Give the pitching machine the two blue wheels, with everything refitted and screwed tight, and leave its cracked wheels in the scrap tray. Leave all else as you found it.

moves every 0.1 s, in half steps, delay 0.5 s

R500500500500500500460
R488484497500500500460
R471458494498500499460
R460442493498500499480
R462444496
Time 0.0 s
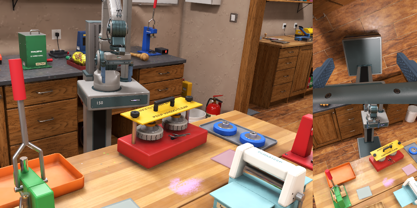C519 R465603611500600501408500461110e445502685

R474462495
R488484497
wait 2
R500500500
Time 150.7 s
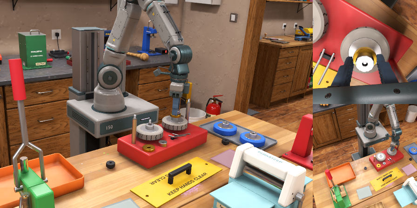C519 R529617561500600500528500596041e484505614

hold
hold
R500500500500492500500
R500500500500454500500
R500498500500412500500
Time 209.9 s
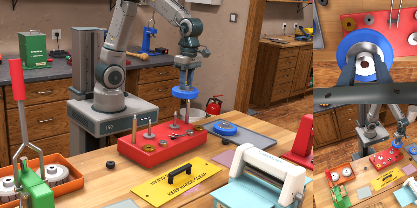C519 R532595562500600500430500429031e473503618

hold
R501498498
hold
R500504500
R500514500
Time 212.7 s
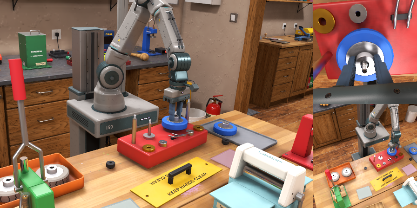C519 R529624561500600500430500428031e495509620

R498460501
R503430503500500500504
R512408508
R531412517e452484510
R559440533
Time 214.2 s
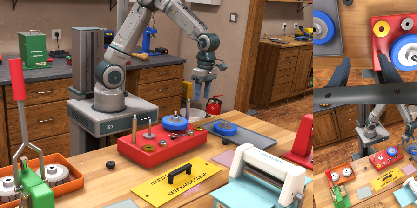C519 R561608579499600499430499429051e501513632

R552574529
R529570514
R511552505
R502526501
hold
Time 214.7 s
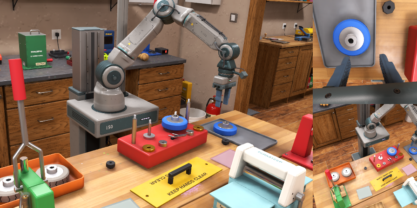C519 R584620592499600500430499429051e518527638

hold
hold
hold
R504524495
R506546493
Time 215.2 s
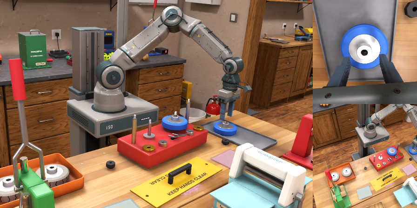C519 R588631594500600500430500429051e524533638

R505546495
R501534498
R498518499
hold
hold
R500498500500500500460
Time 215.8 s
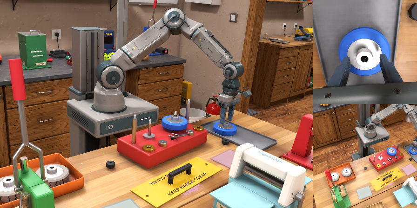C519 R589638593500600500430500429051e527536637

R500500500500500500460
R500500500500500500465
hold
R498498499
R498484499e494496507
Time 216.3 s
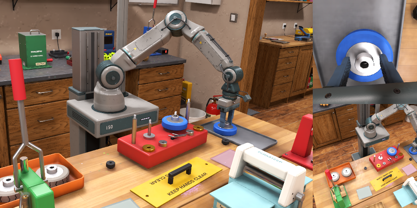C519 R589641593500600500430500429036e528537637

R500468500
R500462500
R500464500
R500478500
R500490500
hold
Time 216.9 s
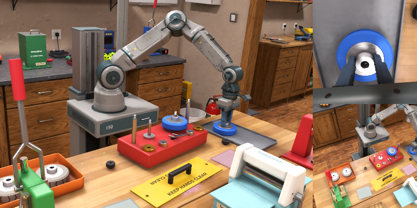C519 R589639593500600500430500429032e527536638

hold
R495466495498504499500
R489434487498506499500
R474418466500508500500
R460424443500510500500e470464479
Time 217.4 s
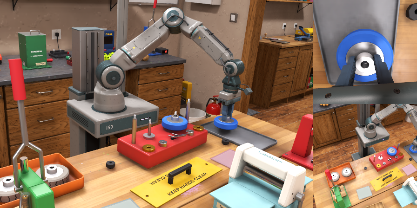C519 R589633593500600500430500429032e526534638

R448442426500512500500e474468474
R438458417500510500500e476472466
R433468413500510500500e477474463
R430470416500512500500e477476465
R424472423500512500500e474476468
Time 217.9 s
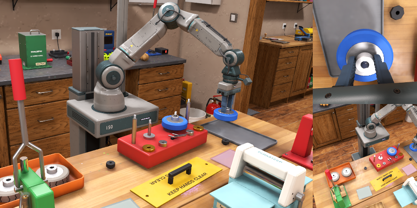C519 R584618586500600500426500433032e519527635

R419472426500510500500
R415470431500510500500
R410470436499512502500
R406470443499512502500e462476479
R404472451500510500500e459476483
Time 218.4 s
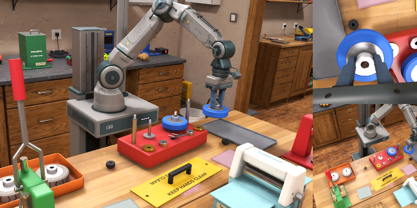C519 R566609563500600500419500441032e513520626

R400472456500510500500
R399472462500510500500
R397472467500510500500
R393476473499512502500e440476492
R395490475499512502500e448482492
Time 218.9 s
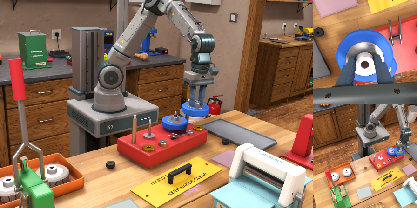C519 R541602546500600500414500450032e502513619

R404510478500510500500e462488487
R433532486500508500500
R467544493499506502500
R492532498
hold
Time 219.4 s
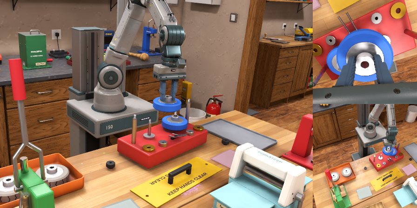C519 R513597537500600500409500459032e486506615

hold
hold
R502510501
R499522502
R499526502
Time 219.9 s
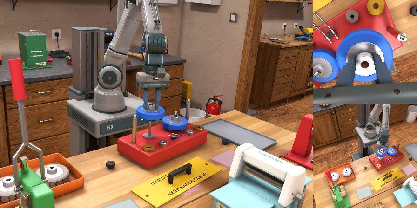C519 R504605535500600500407500463032e487506612

R500524500
R500530500
R500538500
R500550500501500498500
R500554500
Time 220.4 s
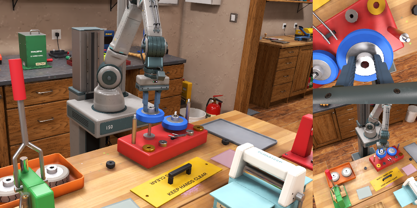C519 R504609535500600500407500463032e489507611

R500542500
R499526502e524512490
R499510502e515506498
Re504502499
hold
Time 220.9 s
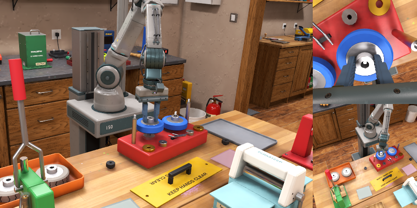C519 R504620535501600500407501463032e496510606

hold
R500498500
hold
hold
hold
R500500500500500500514
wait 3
R500488500
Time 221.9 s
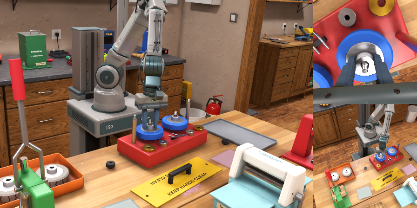C519 R504624535500600500407500463032e499512605

R500462500
R504438495500496500514
R515430481500490500500
R527452462500486500500
R533504441499486502500e553532459
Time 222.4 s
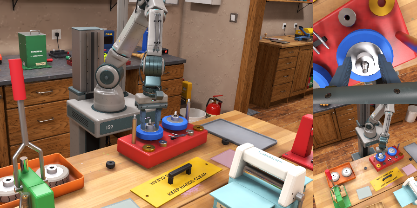C519 R504623535500600500407500463046e498511605

R522550427502486501500e572548433
R496566422502486501500
R472560428500486500500
R465548445498488499500
R472532465499492498500
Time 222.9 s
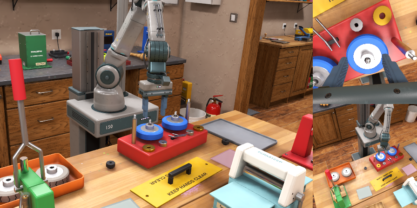C519 R509612528500600499411500455060e498512604

R486514484
hold
hold
hold
hold
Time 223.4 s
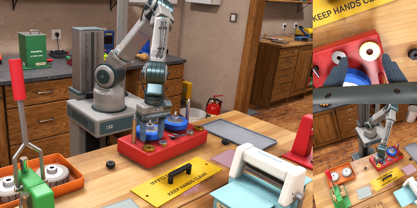C519 R505626511500600500417500445060e506521586

R500520500499500502500
R500538500
R501538498
R500526500
R499514502
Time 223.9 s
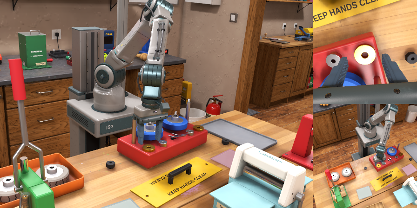C519 R504626511501600500417501445060e506521586

hold
hold
R500500500500500500460
R500500500500500500460
R500500500500500500460
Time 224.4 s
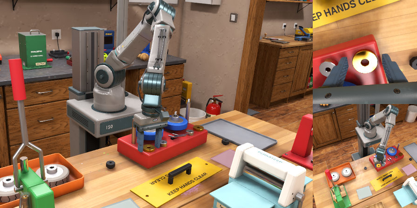C519 R504634511500600500417500445060e508524583

R500500500500500500490
R500492500500500500490
R500480500500500500490
R500472500e498492514
R498470499
R500478500
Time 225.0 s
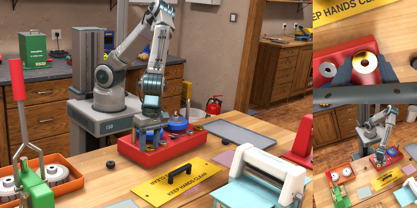C519 R504634511500600500417500445043e508524582

hold
hold
hold
R499468504
R499436512
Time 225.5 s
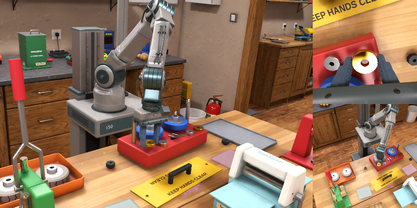C519 R504628511500600500417500445043e507522585

R498422537
R500428562e457454573
R499448585e449452581
R501472596e439456577
R499500579
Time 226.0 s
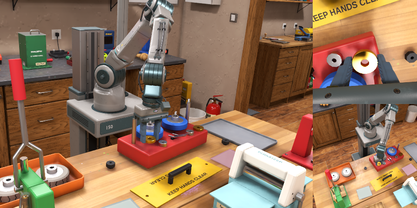C519 R504621512500600500417500445043e504519589

R498516551
R499514525
R500506508
hold
hold
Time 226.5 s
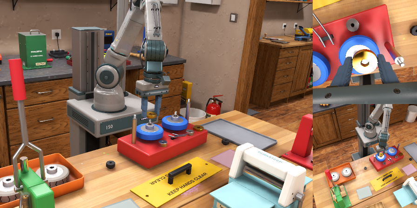C519 R504610532500600500417500444043e490508607

R502510501
R502522501
R500528500
R498528499
R500524500
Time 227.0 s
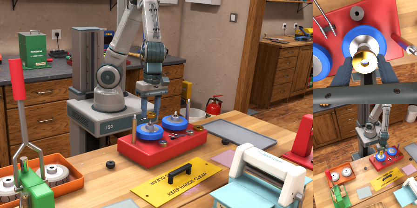C519 R504612535500600500417500445043e489507609

R500520500
R499514502
hold
hold
R500500500
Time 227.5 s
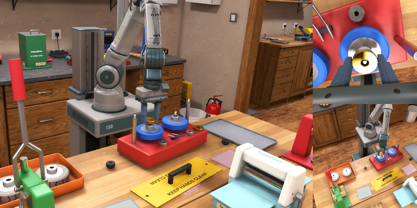C519 R504619535500600500417500445043e493509606

hold
hold
hold
R500500500500500500515
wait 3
R500490500500498500490
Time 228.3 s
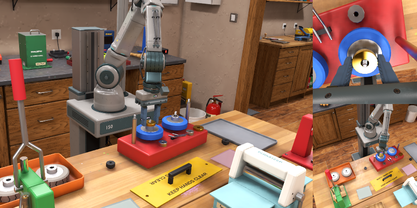C519 R504620535500600500417500445043e494509605

R501466498500494500500
R507452491500486500500
R522464473500474500500
R538490459500466500500
R544514452500464500500
R539530455500464500500
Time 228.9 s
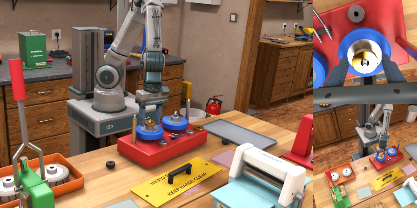C519 R504619535500600500417500444048e492508606

R533542461500464500500
R527546470500466500500
R515542481500472500500e526522472
R505532491498482499500e517514484
R501516498e506506493
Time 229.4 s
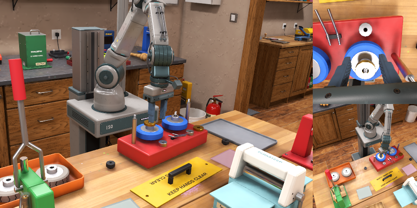C519 R512615527500600500436500423048e498512599

hold
hold
R500508500501508498500
R498516499501516498500
R498522499500522500500
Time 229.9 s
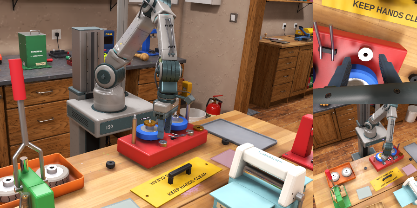C519 R517625521499600500456500410048e504517593

R500526500500524500500
R500528500500518500500
R498526499500508500500
R499516502
hold
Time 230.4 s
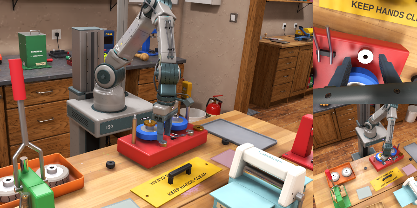C519 R517627521500600500449500414048e506519592

hold
R499498498500500500460
R499500498500500500460
R500500500500500500460
R500500500500500500490
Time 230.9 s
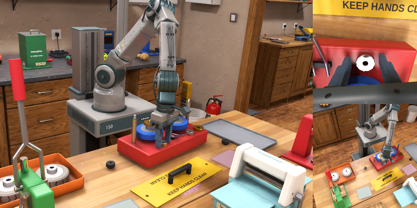C519 R517633521500600500440500420048e508521590

R500498500500500500490
R500486500500500500490
R500474500
R500470500
R500474500
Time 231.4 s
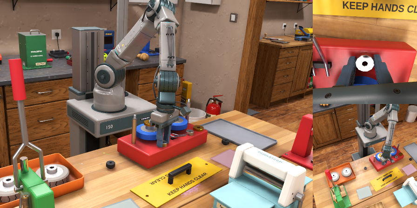C519 R517633521500600500440500420031e508521590

R500484500
hold
hold
hold
R499492502500492500500e501500504
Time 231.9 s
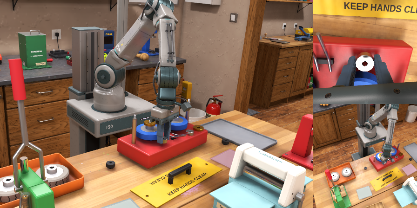C519 R517628521500600500440500420031e506519592

R498482501500482500500
R498472501500474500500
R497468503500468500500
R494468507500464500500
R492468508500464500500
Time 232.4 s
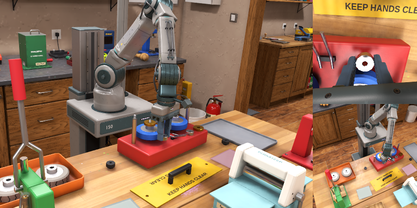C519 R517626521500600500442500418031e506518593

R491468510500466500500
R491470512499466502500
R488472515499464502500
R485474517500464500500
R483476518502466501500
